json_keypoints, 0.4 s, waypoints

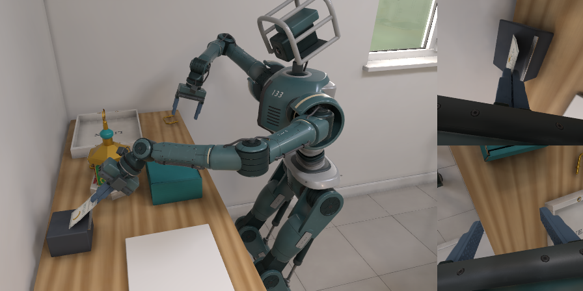R 408 -233 185, 32 3 -95, 95 6 32, 88. L 733 259 145, 75 3 -66, -66 -1 -75, 0. Base. Camera 572 1170 754, -19 -87 -45, -98 21 0
{"right": {"points": [370.3, -236.1, 298.6, 357.3, -235.8, 167.8, 459.2, -229.8, 201.9]}, "left": {"points": [643.6, 255.5, 224.4, 726.6, 259.3, 137.2, 740.1, 259.5, 152.4]}, "base": [0.0, 0.0, 0.000]}

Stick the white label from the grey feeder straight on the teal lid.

{"right": {"points": [370.2, -236.1, 298.7, 357.2, -235.8, 167.8, 459.1, -229.8, 201.9]}, "left": {"points": [585.9, 215.3, 270.8, 668.8, 219.0, 183.6, 682.1, 219.2, 198.5]}}
